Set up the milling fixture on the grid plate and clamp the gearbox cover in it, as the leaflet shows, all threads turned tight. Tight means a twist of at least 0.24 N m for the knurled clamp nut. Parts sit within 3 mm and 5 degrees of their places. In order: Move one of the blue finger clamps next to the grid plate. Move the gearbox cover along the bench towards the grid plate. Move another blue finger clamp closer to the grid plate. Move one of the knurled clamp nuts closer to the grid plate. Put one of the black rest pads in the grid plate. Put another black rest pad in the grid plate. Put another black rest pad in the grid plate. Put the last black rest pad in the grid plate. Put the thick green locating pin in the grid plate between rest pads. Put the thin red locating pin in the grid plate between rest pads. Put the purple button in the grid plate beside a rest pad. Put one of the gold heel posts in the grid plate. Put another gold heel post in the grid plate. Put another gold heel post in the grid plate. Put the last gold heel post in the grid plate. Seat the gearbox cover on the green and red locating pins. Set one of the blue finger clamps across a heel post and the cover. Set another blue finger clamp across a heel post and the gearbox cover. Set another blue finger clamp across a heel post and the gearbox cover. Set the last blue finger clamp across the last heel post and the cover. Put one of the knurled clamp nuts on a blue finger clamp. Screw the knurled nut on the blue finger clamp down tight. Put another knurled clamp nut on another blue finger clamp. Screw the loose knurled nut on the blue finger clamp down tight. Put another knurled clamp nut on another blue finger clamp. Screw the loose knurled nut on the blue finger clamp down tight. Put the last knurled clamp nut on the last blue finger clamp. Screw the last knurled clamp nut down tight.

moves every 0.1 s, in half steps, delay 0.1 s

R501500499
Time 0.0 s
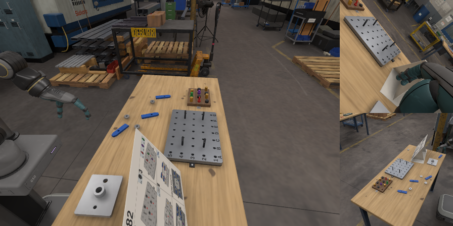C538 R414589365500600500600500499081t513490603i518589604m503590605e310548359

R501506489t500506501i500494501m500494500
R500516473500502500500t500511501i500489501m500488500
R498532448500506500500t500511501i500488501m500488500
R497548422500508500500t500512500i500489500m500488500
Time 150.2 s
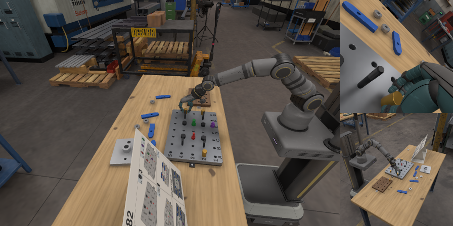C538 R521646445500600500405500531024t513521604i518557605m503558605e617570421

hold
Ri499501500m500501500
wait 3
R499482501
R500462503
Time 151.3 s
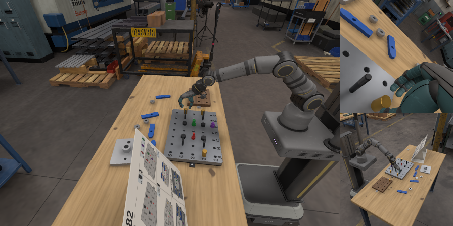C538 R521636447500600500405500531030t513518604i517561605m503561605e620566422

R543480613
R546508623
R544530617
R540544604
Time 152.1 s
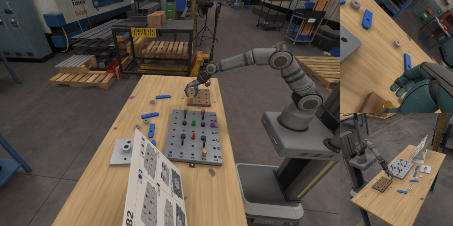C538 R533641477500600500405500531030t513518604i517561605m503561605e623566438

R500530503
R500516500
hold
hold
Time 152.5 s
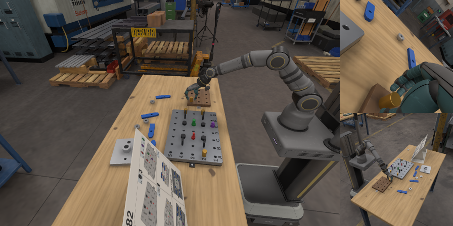C538 R533646478500600500405500531030t513518604i517561605m503561605e622567439

hold
hold
Rt500505500i500496500m500495500
hold
Ri500496500m500495500
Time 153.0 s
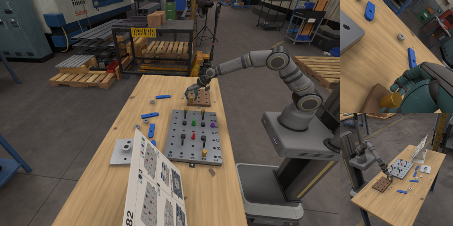C538 R533646478500600500405500531026t513520604i517559605m503559605e622568439

Rt500504500i500496500m500495500
Rt500504500i500496500m500495500
Ri500496500m500495500
Rt500499500i500496500m500495500
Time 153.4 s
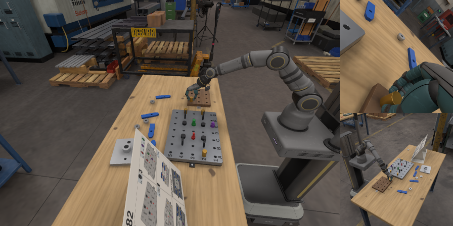C538 R533646478500600500405500531016t513524604i517554605m503552605e622567439

Ri500495500m500497500
Rt500503499i500499499m500499499
Rt501510498i500498499
Rt501514496i500496498m501498498
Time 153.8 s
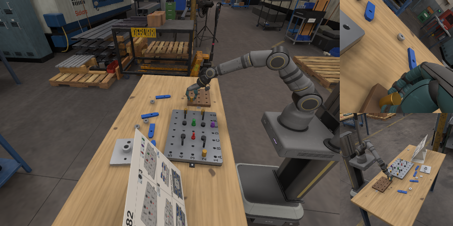C538 R533646478500600500405500531015t513524604i517552605m503551605e622568439

Ri500494498
R500490500i500493498m500495499
R500472500
R499446496500498500500t500510497m500495498e511484485
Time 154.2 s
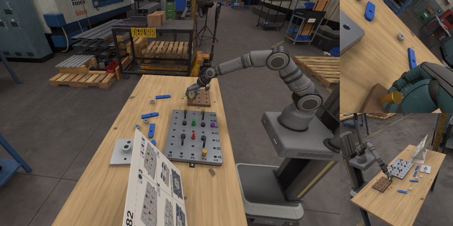C538 R533646478500600500405500531013t513527604i518552605m503551605e622567439

R498424489500494500500e515478481
R490410466500490500500
R485406436500486500500
R479418403500484500500
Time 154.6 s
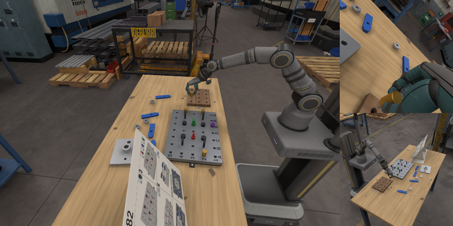C538 R532632473500600500404500526013t513526604i518552605m503551605e625563435

R475438380500484500500
R473458366500484500500
R470474360499482501500
R469484358499482501500
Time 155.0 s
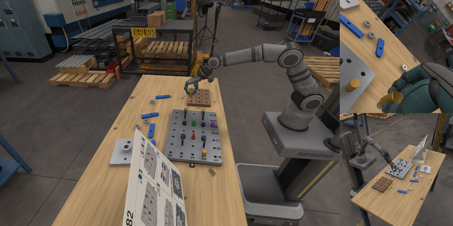C538 R528624455500600500402500518013t513526604i518552605m503551605e627561429

R469490358499482501500
R469492358500482500500
R470492357499482499500
R470490357500484500500
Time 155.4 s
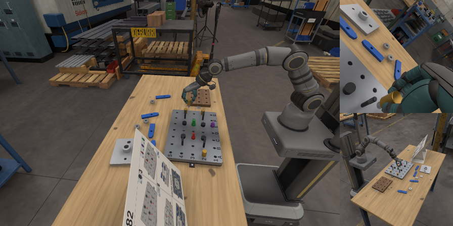C538 R523622431500600500400500508013t513526604i518552605m503551605e626561422

R470490357500484500500
R469490358499484501500
R469492358499482501500
R469496358499482501500
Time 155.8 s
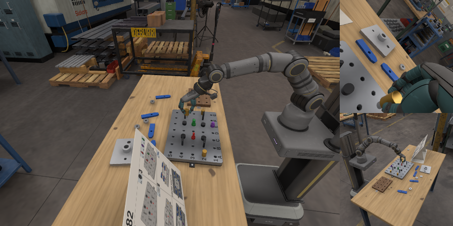C538 R517620404500600500400500497013t513526604i518552605m503551605e621566413

R469504358500482500500
R471524364500482500500
R474550376500484500500
R479572400499484501500
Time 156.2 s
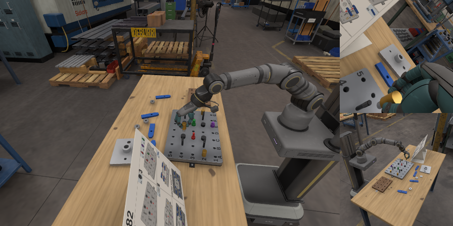C538 R513622383500600500401500488012t513526604i518552605m503551605e616574407

R485586430499486501500
R492582461499488501500
R495570483
R499548496
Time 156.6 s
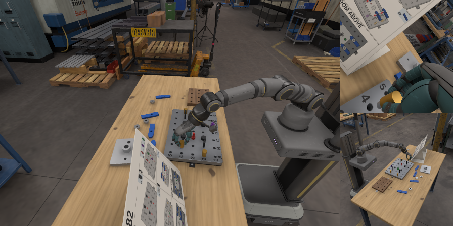C538 R510636372500600500402500481012t513526604i518552605m503551605e611585402

R500526500500498500500
R501508501
hold
hold
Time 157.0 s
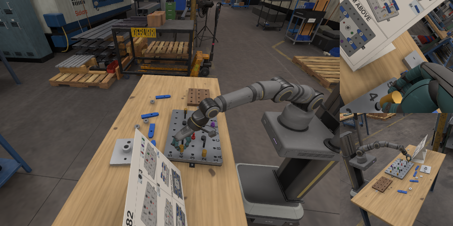C538 R510641371500600500402500479012t513526604i518552605m503551605e610587401

hold
hold
R501496504
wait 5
R500498500
R501502499
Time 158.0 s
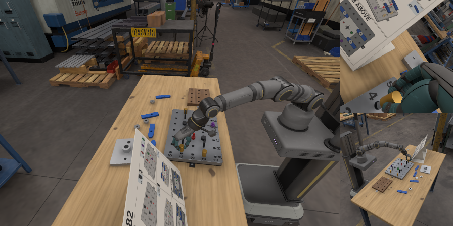C538 R510640371500600500402500479012t513526604i518552605m503551605e610586401

R503508500
R501512501
R500512503
R500514503
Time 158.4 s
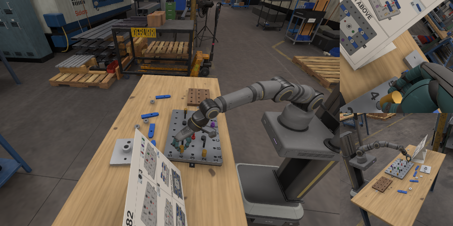C538 R510642371500600500402500479012t513526604i518552605m503551605e610586401

R501514501
R501514501
R501514501t501508498i499494498m500496499
Rt500503499i500498499m500499499
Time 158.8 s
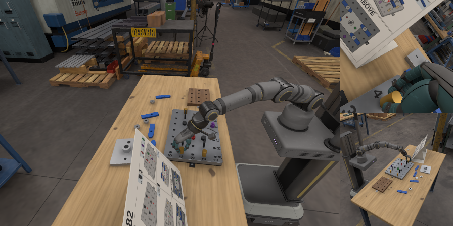C538 R510645371500600500402500479013t513526604i518552605m503551605e610587401

Rt500499500i500501500m500501500
Rt500499500i500501500
Rt500499500i500502500m500502500
Rt500498500i500503500m500503500
Rt500495500i500505500m500507500
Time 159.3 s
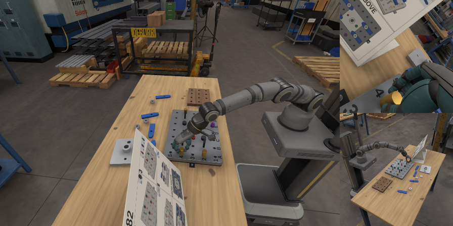C538 R510645371500600500402500479016t513524604i518554605m503552605e610587401

Rt500493500i500506500m500508500
Rt500495500
Ri500503500
hold
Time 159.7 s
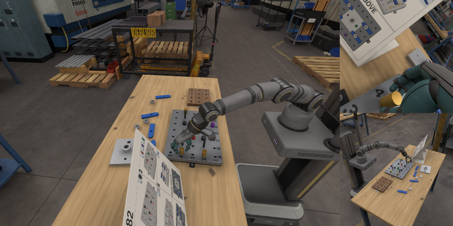C538 R510645371500600500402500479029t513518604i518560605m503560605e610587401

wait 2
R501482501
R500464503t500497500i500503500m500503500
R501442510t500491500i500509500m500509500
R503428521500498500500t500489500i500511500m500511500
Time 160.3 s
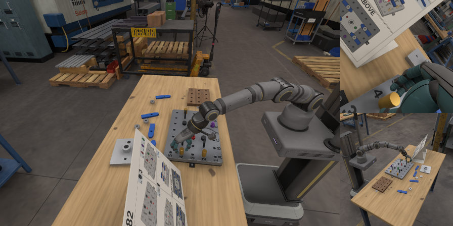C538 R510643371500600500402500479032t513517604i518561605m503562605e610587401

R507422550500496500500
R512426581500494500500
R514442611
R518458624499494499500
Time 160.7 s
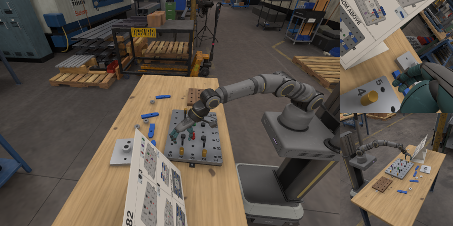C538 R511630380500600500403500477053t513507604i518572605m503572605e613577408

R519474631
R518484633500494500500
R518490633500494500500
R519492634500494500500e516478556
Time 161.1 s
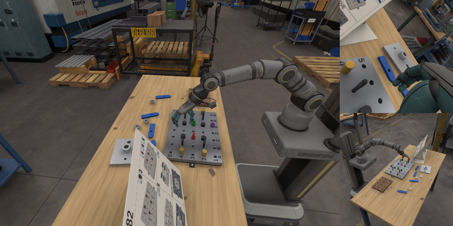C538 R514626399500600500403500475053t513507604i518572605m503573605e616571416

R517494635
R517494635500496500500
R517498635500494500500
R519500634
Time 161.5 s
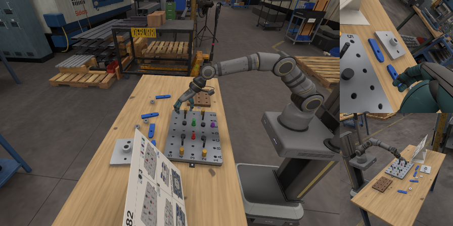C538 R517625421500600500404500472053t513507604i518572605m503573605e619568426

R519506628500494500500
R517512617
R511522590500496500500
R508524560
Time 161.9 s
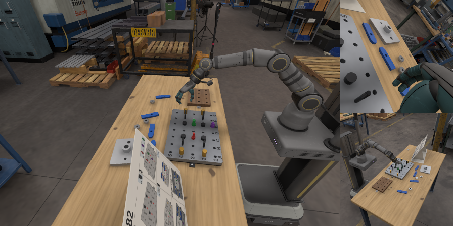C538 R520626444500600499405500469053t513507604i518572605m503573605e619570437

R504520531
hold
hold
hold
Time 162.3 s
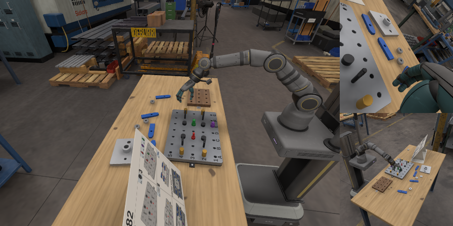C538 R521629450500600500405500468053t513507604i518572605m503573605e619571439

hold
hold
R500500500
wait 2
R500500500 B501502500
B506507500
B512516499
R497502497 B519524499
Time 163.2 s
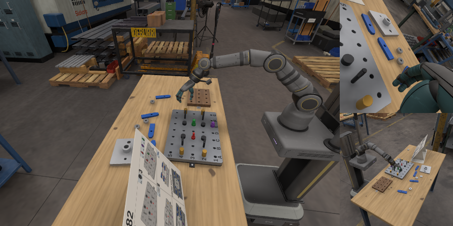C538 R519629449500600499405499468053t513507604i518572605m503573605e616571437

B525532498
B531538498
B535544498
B538549498
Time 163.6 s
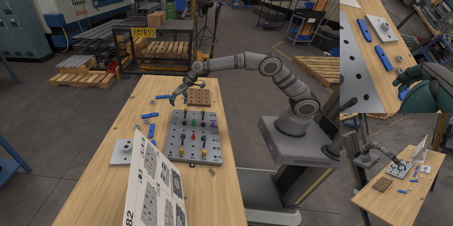C538 R509629438500600500405499468053t513507604i518572605m503573605e607571427

B541552497
B543554497
B543555497
B543554497
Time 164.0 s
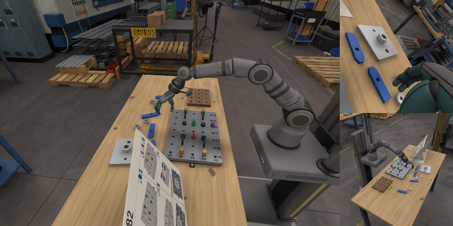C538 R489629420500600500405500469053t513507604i518572605m503573605e587571409

B541552497
B539549498
B535545498
B530539498
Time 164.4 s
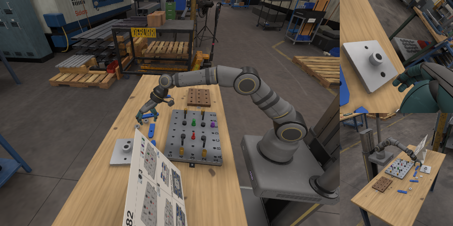C538 R469630402500600500405500470053t513507604i518572605m503573605e567571389

B525532498
B519524499
B513516499
B507508500
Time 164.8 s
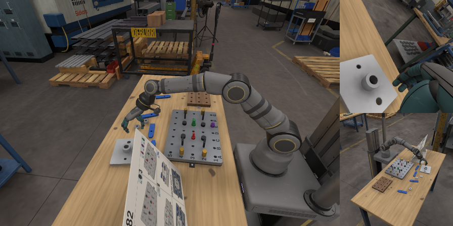C538 R456630390500600500405500470053t513507604i518572605m503573605e554571377

hold
hold
hold
hold
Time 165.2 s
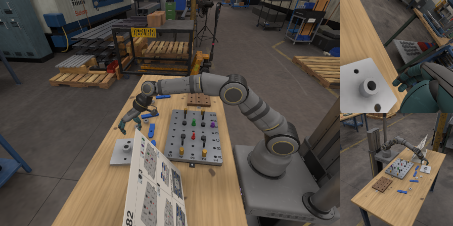C538 R455629388500600500405500470053t513507604i518572605m503573605e552571375

R493508493500494500500
R487516485500490500500
R476530473500480500500
R469540463500474500500
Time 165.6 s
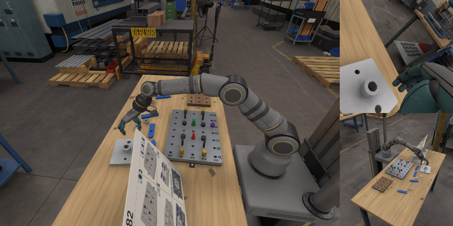C538 R454631387500600500405500468053t513507604i518572605m503573605e552572376

R467548460500470500500
R468550462500470500500
R479546473500476500500
R487538485500484500500
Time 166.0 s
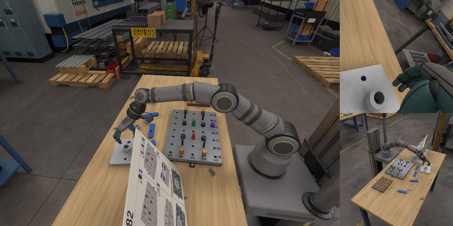C538 R449638381500600500411500454053t513507604i518572605m503573605e545581376

R495524494
hold
hold
hold
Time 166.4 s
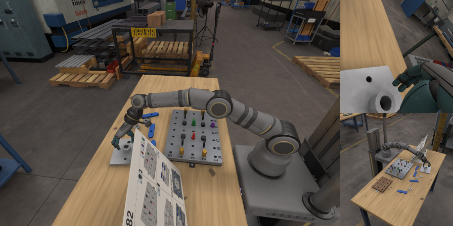C538 R447643379500600500415500447053t513507604i518572605m503573605e543587376

R501510501
R501522501
R501532501
R500532500
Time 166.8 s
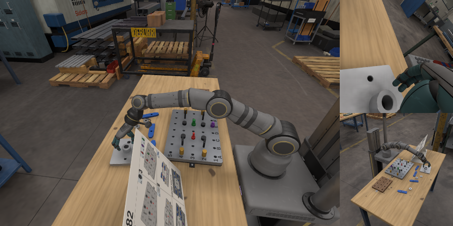C538 R447644379500600500415500447053t513507604i518572605m503573605e543587377

R500522500
R500512500
hold
Rt500505500i500497500m500497500
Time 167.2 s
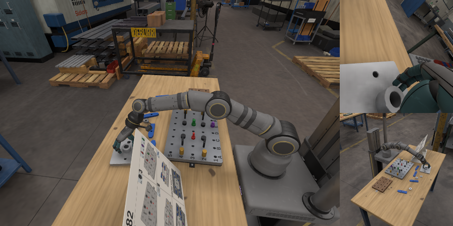C538 R447649379500600500415500447053t513507604i518572605m503573605e542588377

Rt500507500i500494500m500495500
hold
Rt500505500i500495500m500495500
Rt500504500i500495500m500495500
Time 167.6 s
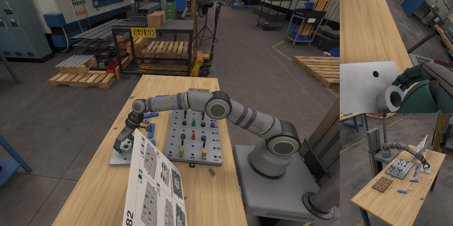C538 R447649379500600500415500447043t513512604i518567605m503569605e542588377

Ri500495500m500495500
Rt500498500i500495500m500495500
Rt500498500i500495500m500495500
Ri500501500m500495500
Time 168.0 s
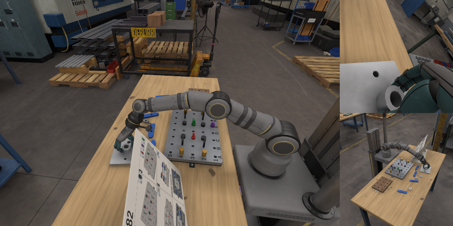C538 R447649379500600500415500447037t513513604i518562605m503562605e542588377

Rt500507499i500496499m500498499
Rt501523496i499486497m501494498
Rt502530492i499481495m501491497
R501496501m501490497
R506480503t502529491i499480494m500488496
R515460508t502530490i499479493
R545438516501502501500t503534488i499476492m500486496
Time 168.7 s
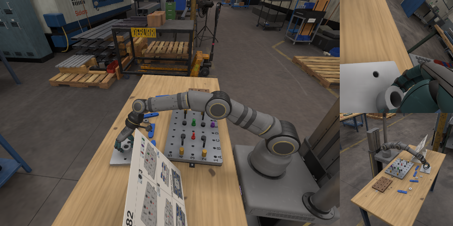C538 R447649379500600500415500447032t513516604i518560605m503561605e542588377

R577424525500506503500t504538485i499475491m501486495
R606420534500506500500t504539483i499474490m501485495
R621430539500508500500t504540483
R630440542m501485494
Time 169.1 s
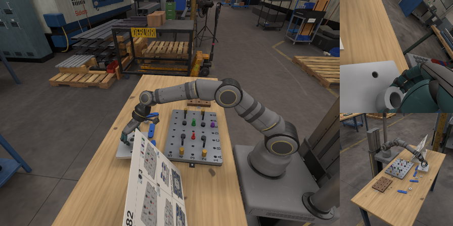C538 R459638383500600500413500450030t513516604i523558605m503560606e556569379

R632450542499506499500
R632454545499506499500t506536484i493484493m502479491
R634458546500508497500t504530485i496489496m501478493
R634470546500508497500t504516492i497489496
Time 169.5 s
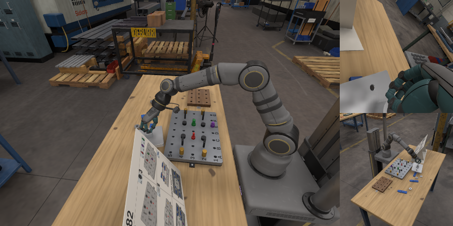C538 R481629391499600500412499453000t513543596i520542600m504547600e573556376

R631472543500508497500t500484508i498510505m499506505
R593480532t499485509i498507505m500503504
R551488518499502499500t501487509m500501503
Ri500502502m500499502
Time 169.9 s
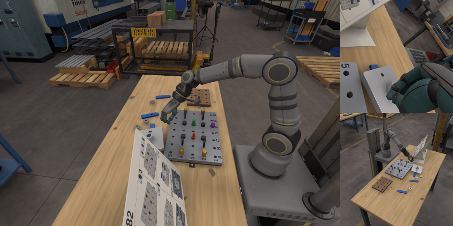C538 R499625397499600500410499457000t512546597i518543603m503546603e584551372

Rt501490506i500499501m500498501
R500500500i500498501m500497501
Rt501492502i500499500m500499500
R494502500t500490502i500501500m500501500
